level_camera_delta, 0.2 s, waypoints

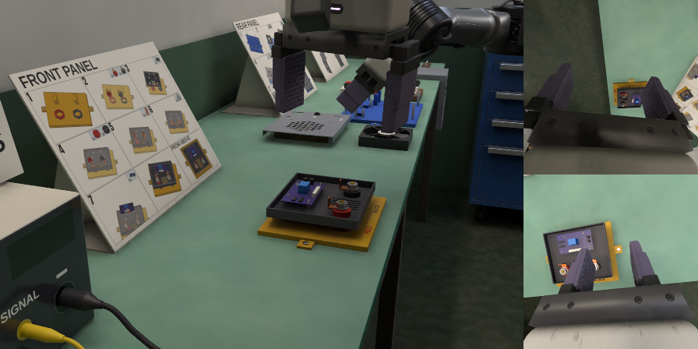R 162 219 1003, -60 77 21, 33 0 94, 50. L 71 116 501, -1 100 5, -84 -4 55, 94. Camera 410, 0 34 94, 100 0 0

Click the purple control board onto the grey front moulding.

done
